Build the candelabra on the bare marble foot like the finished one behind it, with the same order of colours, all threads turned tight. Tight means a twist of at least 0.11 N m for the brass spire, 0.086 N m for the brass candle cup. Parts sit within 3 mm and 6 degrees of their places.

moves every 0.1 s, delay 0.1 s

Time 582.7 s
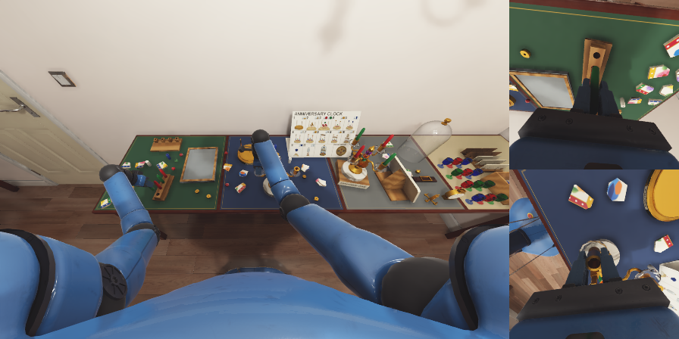C555 R503684379500600500532500595026e529630304 L360693365504594534401500511019e409639284 E499554

R501500500500530500500
R500500499500510500500
hold
hold
R500500500499500500510
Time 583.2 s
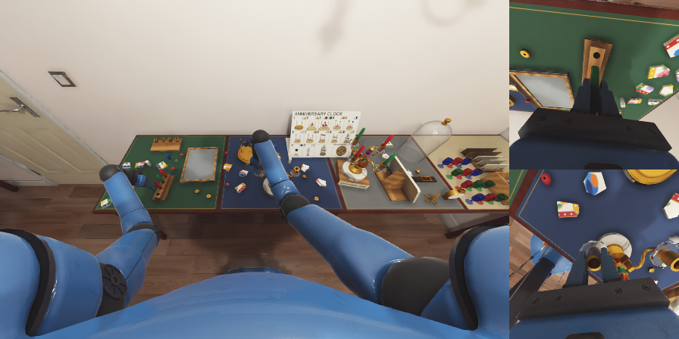C555 R503684379500600500556500583026e529630303 L360693365504594534401500511019e409639284 E499554

R500500500499500500509
hold
hold
hold
hold
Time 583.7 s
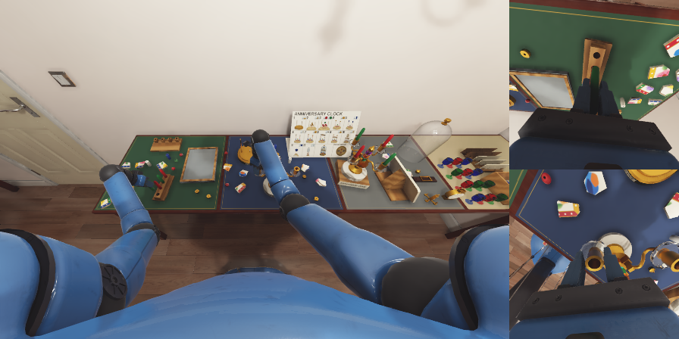C555 R503684379500600500556501583035e529630304 L360693365504594534401500511019e409639284 E499554

R501500499500496500500
R501500499500477500500
R500499500500457500500
R500499500500448500500
R500500500500446500500
